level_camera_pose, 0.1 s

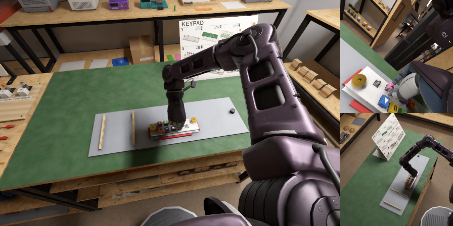R 38 497 329, 0 100 -6, 14 -6 -99, 6, tips 13 24 105, 13 47 106, 6 38 54, -9 35 48, -18 34 44. Base. Head -24 52. Camera 559, 0 78 62, 100 0 0
R509624332500600494514494401006t500500500i500500500m500500500r500500500l500500500 B500500500 E500500

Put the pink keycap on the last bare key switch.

R510625332500600494511494401000t502510497i502490497l500501500 E501500
